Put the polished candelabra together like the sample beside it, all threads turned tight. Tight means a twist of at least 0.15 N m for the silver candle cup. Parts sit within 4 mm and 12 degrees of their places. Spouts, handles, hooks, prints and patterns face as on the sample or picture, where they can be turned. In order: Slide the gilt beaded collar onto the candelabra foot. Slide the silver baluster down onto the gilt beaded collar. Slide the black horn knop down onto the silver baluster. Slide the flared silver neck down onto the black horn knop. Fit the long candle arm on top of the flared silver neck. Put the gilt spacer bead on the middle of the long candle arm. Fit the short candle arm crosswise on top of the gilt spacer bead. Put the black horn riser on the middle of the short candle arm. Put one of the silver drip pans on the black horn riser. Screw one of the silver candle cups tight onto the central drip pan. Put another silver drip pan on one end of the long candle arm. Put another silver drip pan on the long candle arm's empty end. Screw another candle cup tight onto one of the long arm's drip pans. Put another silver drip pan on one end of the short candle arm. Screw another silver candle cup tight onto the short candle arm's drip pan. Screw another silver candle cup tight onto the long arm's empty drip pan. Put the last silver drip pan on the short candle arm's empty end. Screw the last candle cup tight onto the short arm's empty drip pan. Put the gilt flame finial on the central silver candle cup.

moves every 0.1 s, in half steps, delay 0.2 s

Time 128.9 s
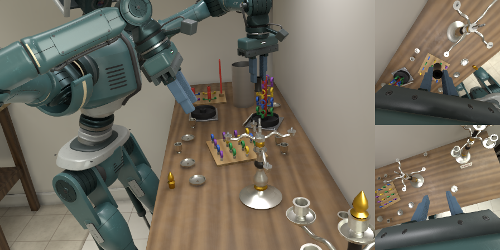C525 R496567416542591495488500401042e409538385 L542585494500600500410500457022e523532567

L470498400498496500500
L470500404
L473500409500496500500
L480500431
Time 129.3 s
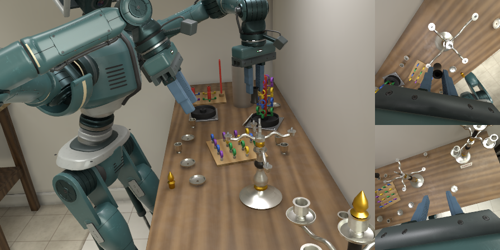C525 R496567416542591495488500401042e409538385 L536585471500600500411500454022e520531545

L485500453
L493500476
hold
hold
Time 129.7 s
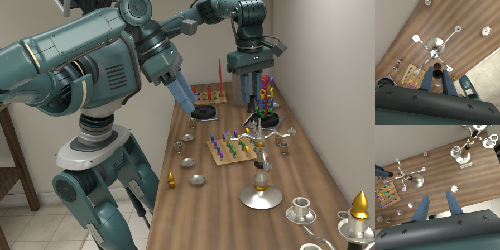C525 R496567416542591495488500401042e409538385 L532585460500600500412500453022e516533534

hold
hold
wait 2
L520506499
L536512498
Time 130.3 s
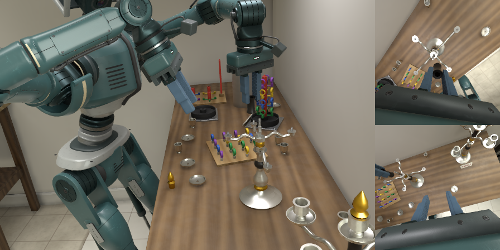C525 R496567416542591495488500401042e409538385 L532585460500600500412500453022e516533534

L528516496
L512518499
L504520500
L502522500
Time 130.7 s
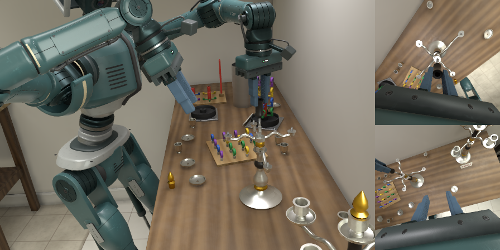C525 R496568416542591495488500401042e409538385 L538588460500600500412500453022e516536532

L500526500
L500528500
L500530500
L500532500
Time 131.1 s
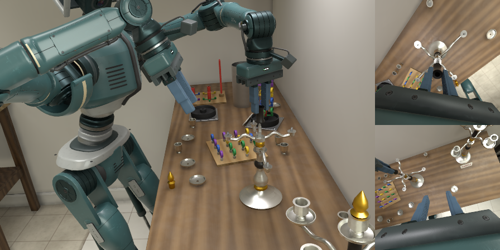C525 R496567416542591495488500401042e409538385 L538594460500600500412500453022e517538532

L500532500
L500530500
L500526500
L500520500
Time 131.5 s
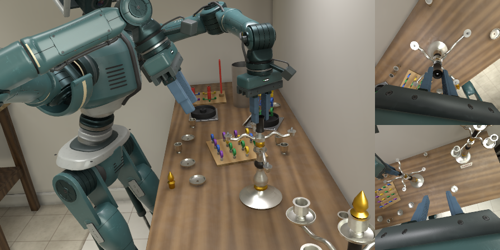C525 R496567416542591495488500401042e409538385 L538601459500600500412500453022e519541533

hold
hold
L500500500
hold
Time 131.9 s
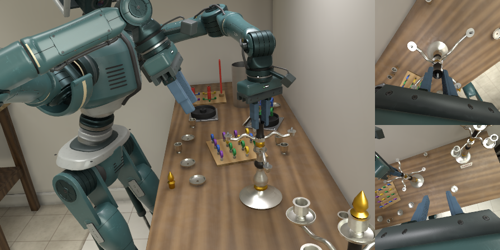C525 R496567416542591495488500401042e409538385 L538603459500600500412500453022e519543533

L500500500500500500516
hold
hold
hold
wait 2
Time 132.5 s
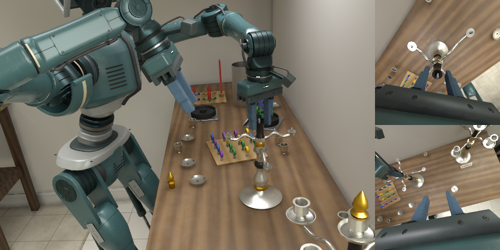C525 R496567416542591495488500401042e409538385 L538603460500600500412500453038e519543533

L494472508500500500538
L489450521
L478456539496496496500
L465476558494494494500
L454496575490492495500e516466599
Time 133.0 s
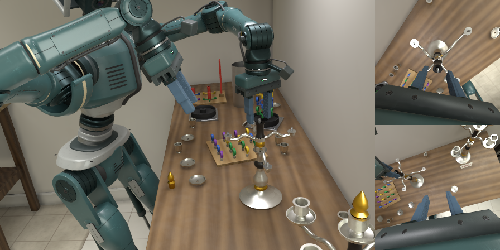C525 R496567416542591495488500401042e409538385 L536597463500600499412500453055e520537539

L445514581490490495500
L438536570490490495500
L437558552490490495500
L440576534490490495500
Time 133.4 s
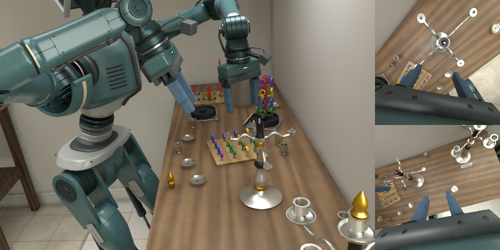C525 R496567416542591495488500401042e409538385 L525597479506600492415501447076e523532560

L443586517490490493500
L446592505490492493500
L446594501490492493500
L448594499490490493500
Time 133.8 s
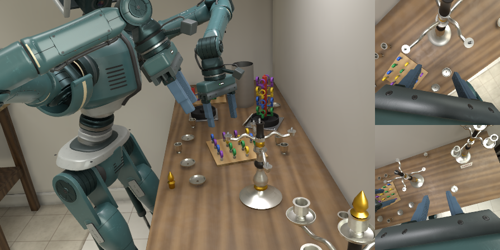C525 R496567416542591495488500401042e409538385 L512614485512598485420501441076e524537562

L450592499490490493500e505548448
L452588499490490493500
L456582499492490492500
L466564498494492494500
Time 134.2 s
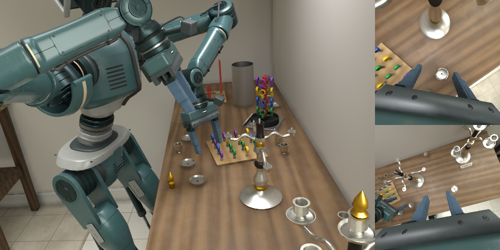C525 R496567416542591495488500401042e409538385 L500635485519596478424500435076e526548551

L476544499494496496500
L488522501
hold
hold
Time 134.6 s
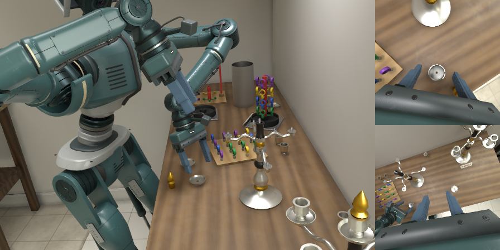C525 R496567416542591495488500401042e409538385 L493648485523594475427500432076e526558546

hold
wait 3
L496522502500500498500e497512488
L490542507
L492542506
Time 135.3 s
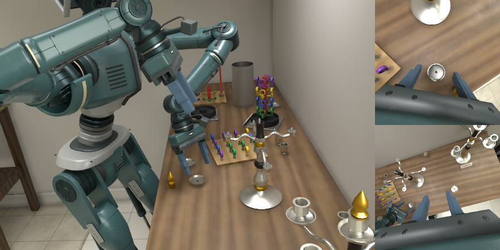C525 R496567416542591495488500401042e409538385 L493650485524594475427500432076e526559545

L498534502
L500526500
L500520500
hold
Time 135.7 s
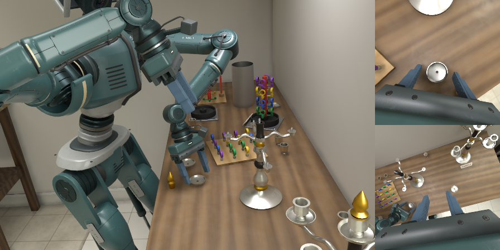C525 R496567416542591495488500401042e409538385 L492658486524594475427500432076e525566544

hold
L500500500
hold
L500500500500498500460
L500500500500498500460
L500500500500500500460
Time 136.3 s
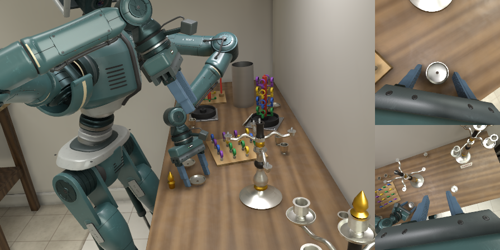C525 R496567416542591495488500401042e409538385 L492659486524594475427500432076e525567544

L500500500500500500460
L500500500500500500460
L500500500500500500490
L500500500500500500490
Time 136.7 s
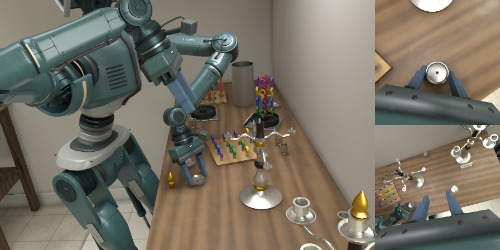C525 R496567416542591495488500401042e409538385 L492659486524594475427500431053e525567544

L500500500500500500490
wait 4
L502472498e502474500
L504442498e504448504
L510432495
L514432491
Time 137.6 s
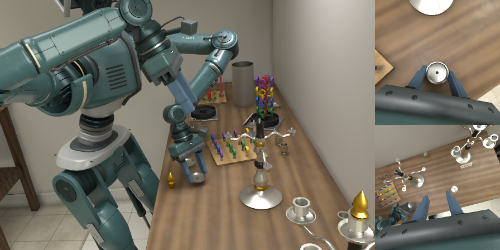C525 R496567416542591495488500401042e409538385 L492653486524594475427500431053e525562544

L519422487
L525412485e497428522
L529406482e493424524
L531402482e490430529
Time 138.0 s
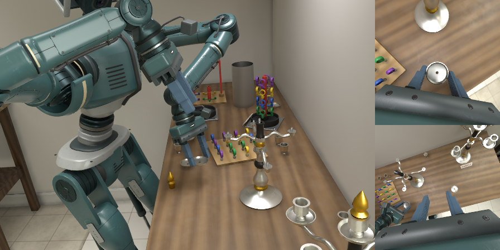C525 R496567416542591495488500401042e409538385 L496636483524594475427500431053e526548549

L531402482e488440529
L531402482e488448529
L537404480e488454527
L543410475
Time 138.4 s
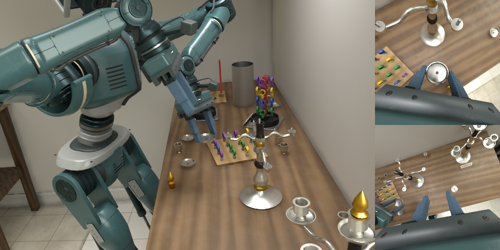C525 R496567416542591495488500401042e409538385 L503614479524594475427500431053e523534555

L554420469
L564434462
L574452458500500502500
L574470458
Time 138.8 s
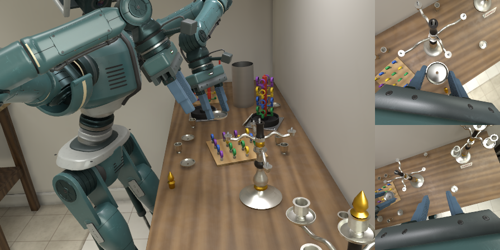C525 R496567416542591495488500401042e409538385 L515596472524594475427500431053e521529558

L560484464
L541494476500500498500
L519500489
hold
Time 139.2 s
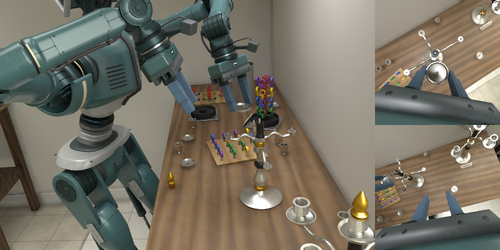C525 R496568416542591495488500401042e409538385 L528591465523594475427500431053e522531553

hold
hold
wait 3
L520504491
L537508480
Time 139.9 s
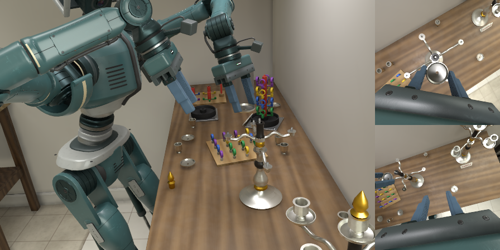C525 R496567416542591495488500401042e409538385 L529591464524594475427500431053e522531553

L537512478
L531512482
L519512489
L508514496
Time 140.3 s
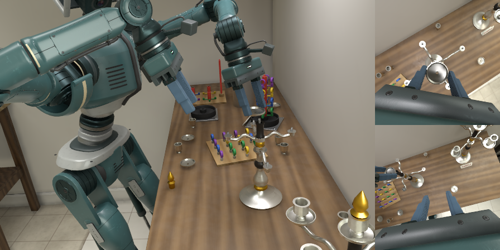C525 R496568416542591495488500401042e409538385 L537594460523594475427500431053e522534549

L502516498
L500512500
L500506500
hold
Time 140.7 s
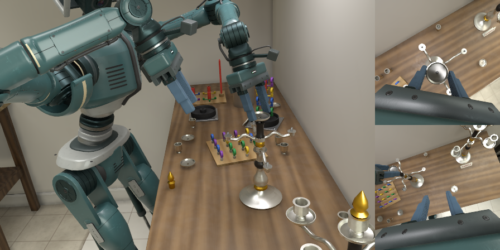C525 R496567416542591495488500401042e409538385 L538597459524594475427500431053e523536548

hold
L500500500
L500502500
L500508500
L500514500
hold
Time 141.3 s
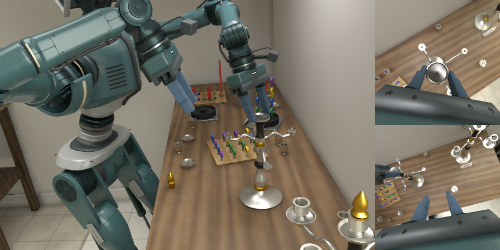C525 R496567416542591495488500401042e409538385 L538597459524594475427500431053e523537548

hold
hold
L500502500500500500515
hold
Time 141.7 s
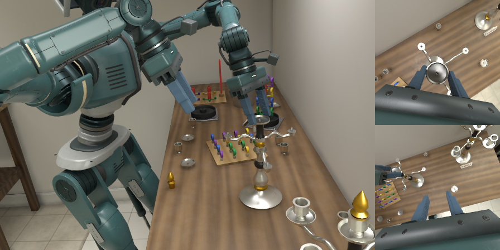C525 R496567416542591495488500401042e409538385 L538599459524594475427500431053e523537548

hold
hold
hold
hold
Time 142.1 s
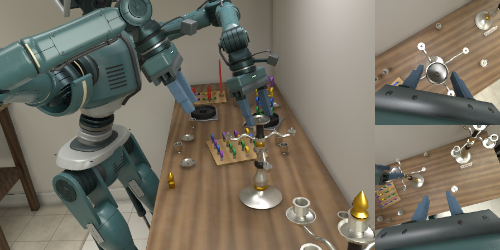C525 R496567416542591495488500401042e409538385 L538599459524594475427500431068e523537548

L499476514e497480514
L497456524
L497466518
hold
L500500500
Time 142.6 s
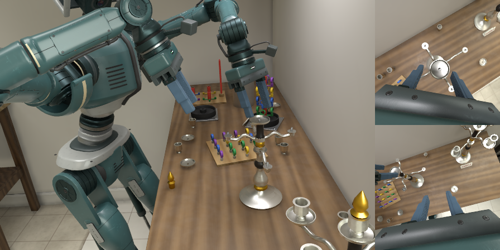C525 R496567416542591495488500401042e409538385 L537593463524594475427500431068e522533552

L500500500
L502498506500500500485
L514492527502498502500
L527488553506496506500
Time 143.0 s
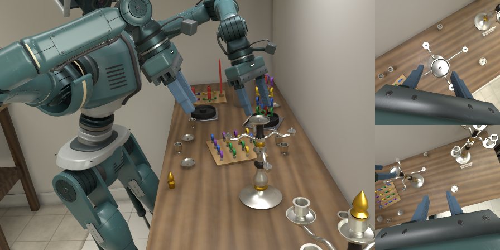C525 R496567416542591495488500401042e409538385 L538593463524594475427500431067e522533553

L540492574506494508500
L549502583506492508500
L553518587508490508500
L551534583508490508500
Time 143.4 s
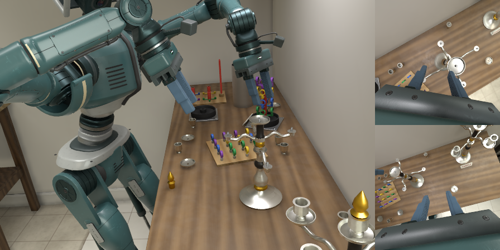C525 R496567416542591495488500401042e409538385 L546591478520596480430500428053e524534564

L546550575509492510500
L542562570509492510500
L536576562508492508500e505530524
L533582554508492508500
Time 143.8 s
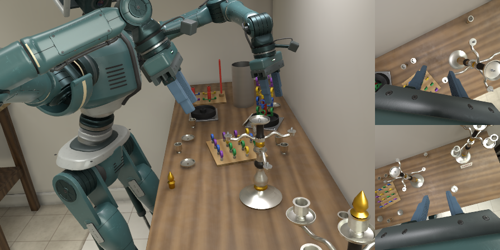C525 R496567416542591495488500401042e409538385 L556602495515598487435500424053e525540574

L529584550507492510500
L529588550507492510500
L529586550506490508500
L527586549506490508500
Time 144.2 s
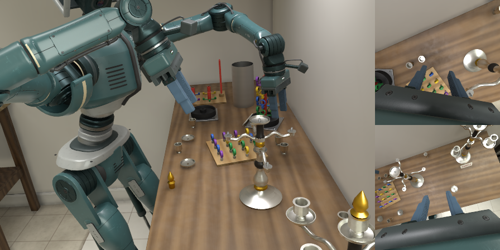C525 R496567416542591495488500401042e409538385 L563621507508599493440500420053e526549577

L525582545506492508500
L524576541506494508500
L520558531504494506500
L513538521502496504500
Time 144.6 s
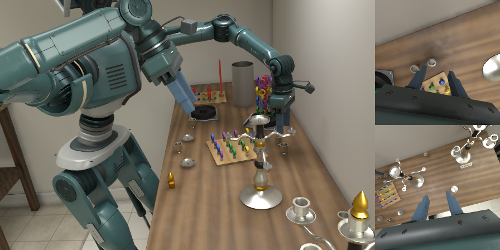C525 R496567416542591495488500401042e409538385 L569639517502600499446500416053e527559577

L507518512
hold
hold
L498500500
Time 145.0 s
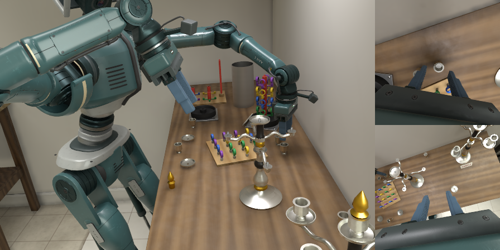C525 R496567416542591495488500401042e409538385 L571644520500600500447500415053e527562576

hold
L500500500
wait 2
L498522498
L494544496
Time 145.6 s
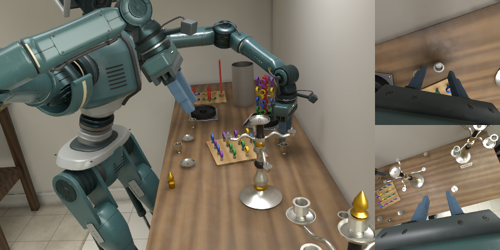C525 R496567416542591495488500401042e409538385 L571644520501600500447500415053e527562576

L496544498
L500532500
L500524500500500500500
L498520500
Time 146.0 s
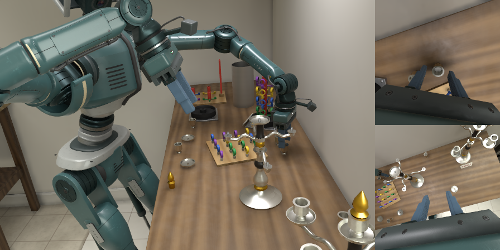C525 R496567416542591495488500401042e409538385 L570653520500600500447500415053e527566574

L500510500
hold
hold
L500500500500500502460
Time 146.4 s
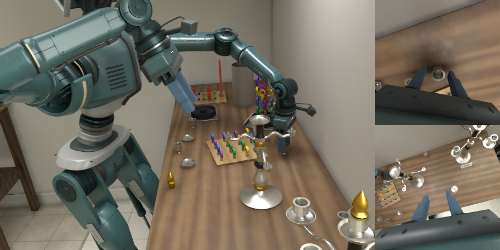C525 R496567416542591495488500401042e409538385 L570655520500600500447500415053e527568574

L500500500500500502460
L500500500500500500460
L500500500500500500461
L500500500
hold
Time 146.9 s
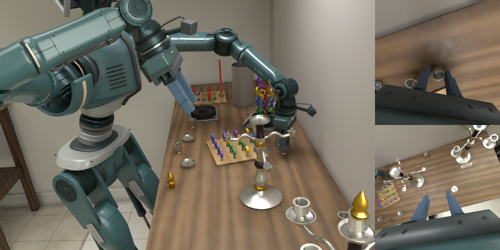C525 R496567416542591495488500401042e409538385 L570655520500600500447500415029e527568573

hold
hold
L498472496e502476502
L496442492500498500500
L493430486500492498500
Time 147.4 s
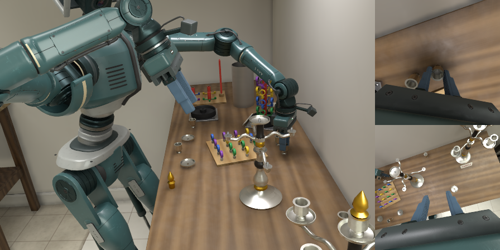C525 R496568416542591495488500401042e409538385 L570653520500600500447500415028e528566573

L487430479500486500500
L482422469500480500500
L478414461500474500500
L475408457500472500500
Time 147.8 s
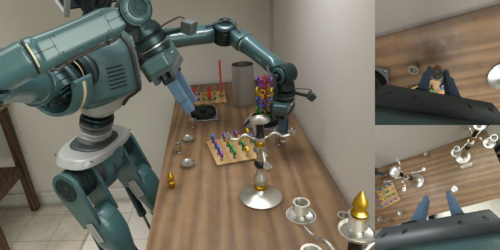C525 R496567416542591495488500401042e409538385 L567637515500600500456500410028e528557575

L475406457500470500500
L475406457500468500500
L473406455500470502500
L473406455500470500500
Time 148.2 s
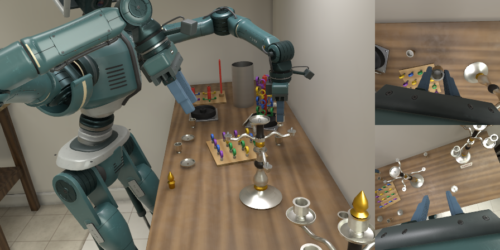C525 R496567416542591495488500401042e409538385 L562616506500600500478500402028e527547571

L473406455500468500500e488448467
L471410452500468500500
L467418442500470500500
L460434430500470500500
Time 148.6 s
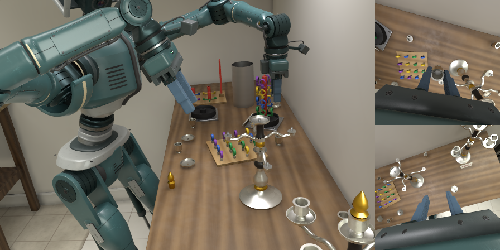C525 R496567416542591495488500401042e409538385 L556595495500600500502500400028e524536564

L455452420500470500500
L451474415500470500500
L447492409500470500500
L449508411500470500500
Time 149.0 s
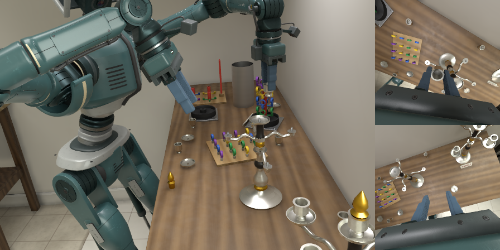C525 R496567416542591495488500401042e409538385 L546584478500600500525500403028e521530549

L453516421500472498500
L464516438498478500500
L475510457498486500500
L487506479
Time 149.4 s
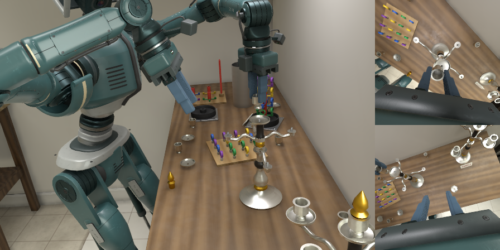C525 R496567416542591495488500401042e409538385 L535587461500600501544501410028e516532534

L498502494500498500500
hold
L500500502
hold
